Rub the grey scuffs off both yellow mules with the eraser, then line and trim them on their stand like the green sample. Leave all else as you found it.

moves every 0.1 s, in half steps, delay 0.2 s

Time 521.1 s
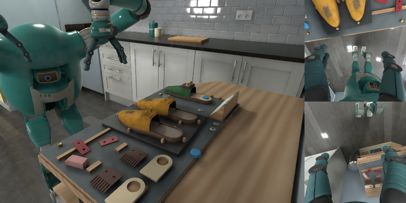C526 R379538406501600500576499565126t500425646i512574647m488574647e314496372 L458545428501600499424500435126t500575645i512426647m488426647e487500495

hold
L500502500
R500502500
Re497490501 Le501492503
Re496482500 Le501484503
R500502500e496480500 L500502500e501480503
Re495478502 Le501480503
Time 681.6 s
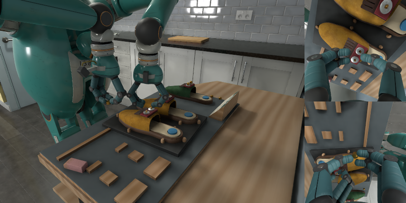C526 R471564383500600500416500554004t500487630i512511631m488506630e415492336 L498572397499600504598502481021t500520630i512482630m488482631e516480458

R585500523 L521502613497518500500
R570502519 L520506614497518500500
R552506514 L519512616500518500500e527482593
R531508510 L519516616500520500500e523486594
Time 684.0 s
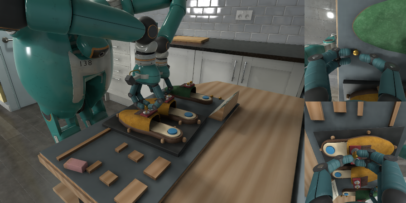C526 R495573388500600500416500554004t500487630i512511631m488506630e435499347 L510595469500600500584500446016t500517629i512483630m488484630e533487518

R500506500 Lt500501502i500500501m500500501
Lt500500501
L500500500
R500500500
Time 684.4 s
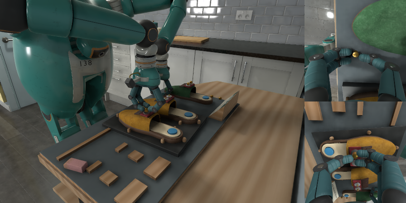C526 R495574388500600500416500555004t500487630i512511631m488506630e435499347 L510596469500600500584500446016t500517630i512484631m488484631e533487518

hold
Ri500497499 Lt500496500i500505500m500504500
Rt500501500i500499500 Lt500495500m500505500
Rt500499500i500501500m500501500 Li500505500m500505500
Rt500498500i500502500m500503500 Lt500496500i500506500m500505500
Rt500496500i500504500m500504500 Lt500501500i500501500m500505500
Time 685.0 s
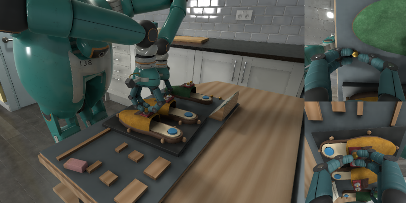C526 R495574388500600500416500555005t500487630i512512632m488506630e435499347 L510596469500600500584500446008t500513630i512488631m488488631e533487518

Rt500496499i500504499m500505500 Lm500505500
Rm500505500 Li500500499m500505500
Rt500500499i500501499m500506500 Lt500497498i500503498m500501499
R500500500t500501500m500504501 Lt500495498i500504498m500500498
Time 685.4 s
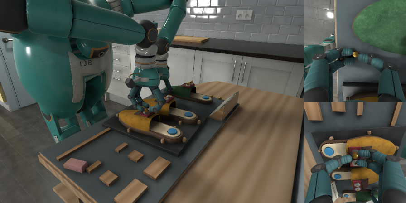C526 R495575388500600500416500555013t500483630i512515631m488510630e435499347 L510596469500600500584500446006t500514630i512488631m488493631e533487518

Rm500503501
Li500504499m500500499
hold
hold
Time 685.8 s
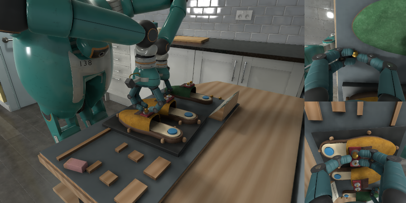C526 R495574388500600500416500555014t500484630i512516631m488514630e435499347 L510596469500600500584500446004t500512629i512489631m488494629e533487518

R500490500 L500480497
R498480501 L501458494e493468507
R491478504 L501436487e489454508
R482486506 L503422476e486450505
R481494504 L505416455
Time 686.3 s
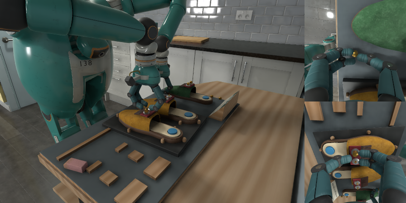C526 R494572389500600500416500555014t500484630i512516631m488515630e434498346 L510590468500600500584500446004t500512629i512488632m488494629e532481520

R483502504 L505420442
R490508503 L507434434
R496510501 L506450432
R500514500 L504468440
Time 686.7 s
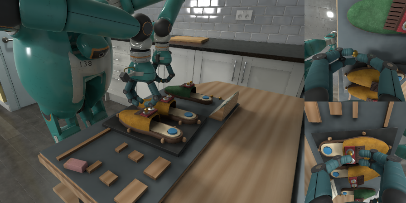C526 R490571390500600500416500555014t500484630i512516631m488515630e433497345 L511572457500600500584500446004t500512629i512488632m488494629e529472515

R500516500 L505482452i500505497
R500518500 L504494468
R498522501 L503502483e498496480
R497526502t500498503
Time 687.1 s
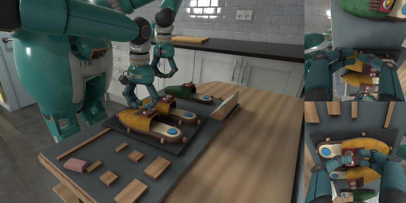C526 R491573389501600500416501555013t500485628i512516631m488515630e433499345 L513566445500600500584500446004t500512629i512489631m488494629e529470507

R497528502t500497505 L500500497
Rt500496506
R492524503t500495508
Rt500494509
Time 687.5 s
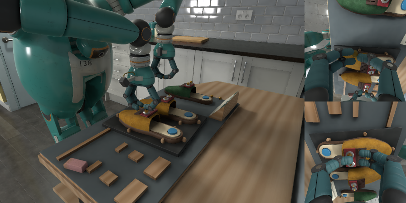C526 R491574389502600499417502555011t500487624i512516631m488515630e433499345 L512566444500600500584500446004t500512629i512489631m488494629e529470505

Rt500493510
Rt500492511
Rt500491511
Rt500491512 L503498498
Rt500490511 L505496497
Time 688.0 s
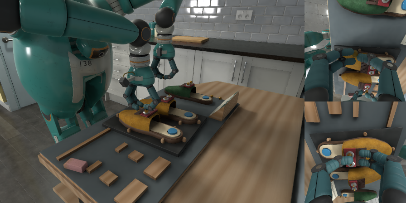C526 R491574389502600499417502555011t500487625i512516631m488515630e433499345 L512566444500600500584500446004t500512629i512489631m488494629e529470505

Rt500490512
Rt500489512
Rt500488512
Rt500488512
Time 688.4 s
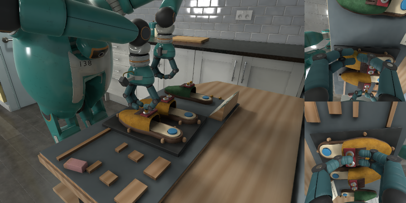C526 R491574389502600499417502555012t500487627i512516631m488515630e433499345 L513566444500600500584500446004t500512629i512489631m488494629e529470505

R493518497t500476511i500509500m500510500 L503496488
R489500488t500464509i500517501m500518501 L506490467
R481482462t500454511i500521508m500522508 L507488444
R473468428t500455507 L509490423
